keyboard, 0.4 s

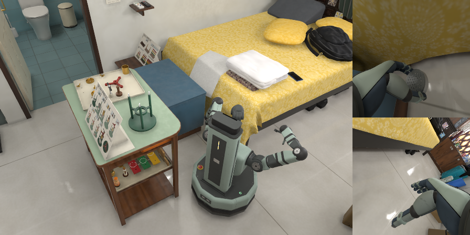R 853 1588 1466, 0 100 1, 76 -1 65, 81, tips 13 -10 103, 18 89 104, 3 90 105, -11 90 102. L 315 1866 1875, 0 100 0, -34 0 -94, 58, tips 13 -5 105, 20 -75 106, 6 -76 105, -8 -36 47. Base. Camera 2032, -1 67 74, 100 2 0

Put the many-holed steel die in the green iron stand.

L> a6 r34 s20 e5 x15
